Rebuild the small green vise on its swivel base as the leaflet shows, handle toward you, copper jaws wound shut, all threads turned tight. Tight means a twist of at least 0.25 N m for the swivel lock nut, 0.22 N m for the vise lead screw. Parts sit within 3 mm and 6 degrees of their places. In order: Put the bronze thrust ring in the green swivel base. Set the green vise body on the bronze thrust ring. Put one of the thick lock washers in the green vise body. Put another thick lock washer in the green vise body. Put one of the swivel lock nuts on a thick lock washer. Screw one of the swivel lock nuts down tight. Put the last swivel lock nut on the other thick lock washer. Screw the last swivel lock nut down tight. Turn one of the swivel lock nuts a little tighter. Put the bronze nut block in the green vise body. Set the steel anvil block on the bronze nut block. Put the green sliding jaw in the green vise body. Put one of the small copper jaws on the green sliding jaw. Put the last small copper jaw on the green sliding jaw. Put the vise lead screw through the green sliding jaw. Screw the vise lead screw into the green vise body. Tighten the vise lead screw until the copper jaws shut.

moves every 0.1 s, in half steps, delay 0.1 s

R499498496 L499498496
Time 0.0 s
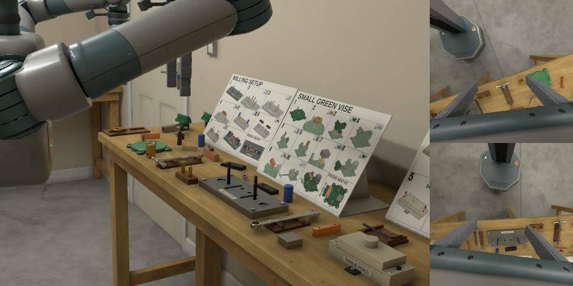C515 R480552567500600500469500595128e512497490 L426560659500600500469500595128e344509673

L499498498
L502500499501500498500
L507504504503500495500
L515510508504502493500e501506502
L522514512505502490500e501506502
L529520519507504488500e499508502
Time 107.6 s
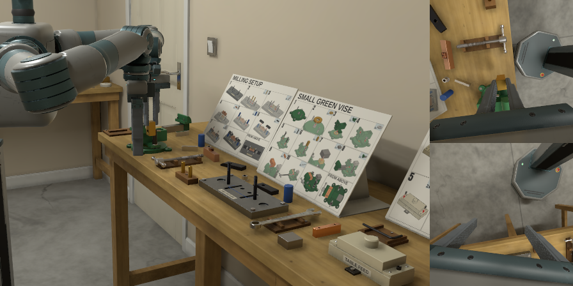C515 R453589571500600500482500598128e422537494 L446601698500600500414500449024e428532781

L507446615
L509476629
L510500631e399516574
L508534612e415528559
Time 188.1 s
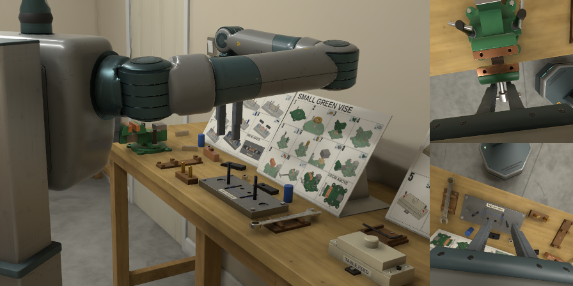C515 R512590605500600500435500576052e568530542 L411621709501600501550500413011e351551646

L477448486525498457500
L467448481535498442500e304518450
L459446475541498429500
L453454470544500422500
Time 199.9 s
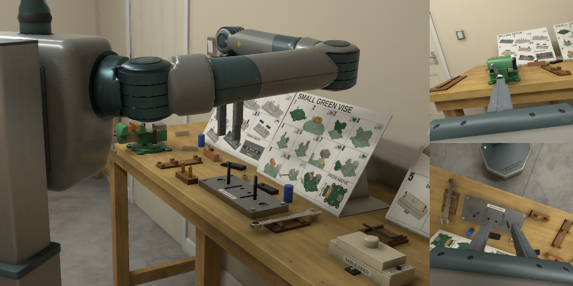C515 R513590604500600500436500576052e568530541 L405623706584502555555499416000e306615596

hold
hold
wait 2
L504496499
L508494500502502499500
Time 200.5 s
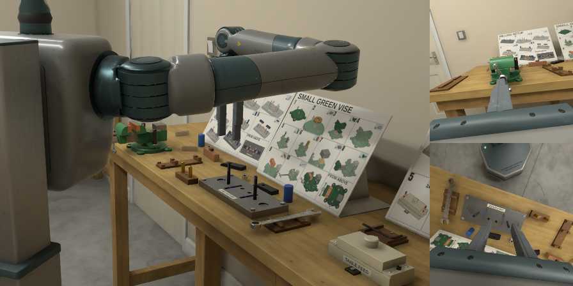C515 R513590604500600500436500576052e568530541 L404623707584502555555499416000e306615596

L513492500501504498500
L515492502
L515492502499504498500
L517492501500506500500
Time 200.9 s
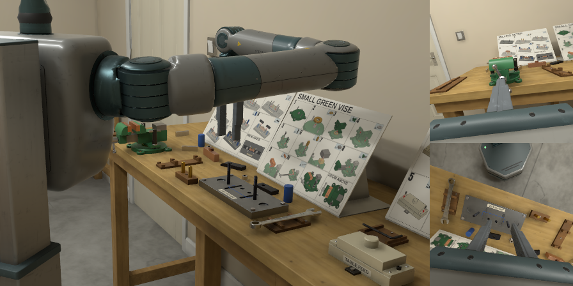C515 R513590604500600500436500576052e568530541 L406622707585501553553499415000e308616597

R499498498 L515492500
L513494500502504499500
L499498498500500500500
hold
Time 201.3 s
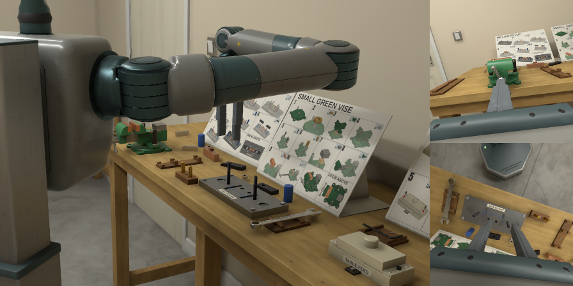C515 R512590604500600500436500576052e568530541 L408622708586501551551499414000e309615598

hold
hold
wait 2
L499494490502500499500
L503490480
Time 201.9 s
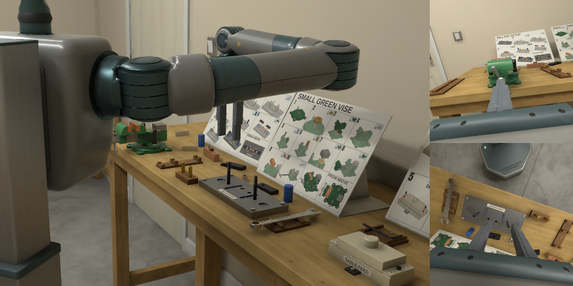C515 R513590604500600500436500576052e568530541 L408622708586501552552499414000e309615598

L513482465502502499500
L526476455
L542484467
L548502488
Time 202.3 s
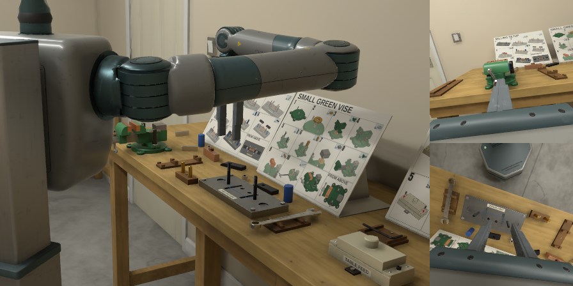C515 R513590604500600500436500576052e568530541 L409620704586501551551500414000e306615597

L537530506
L517552514
L493558527
L474550545
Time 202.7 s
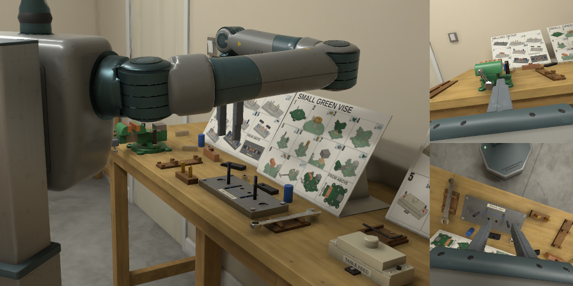C515 R513590605500600500436500576052e568530541 L415623703586501551551500414000e311618597

L464522561
L460498568
L461468564
L467442556
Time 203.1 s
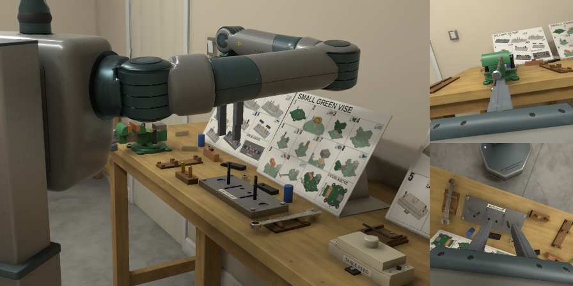C515 R513589604500600500436500577052e568530541 L412628709587500549549500413000e318619600

L485420521
L505414488
L523424458
L537450437
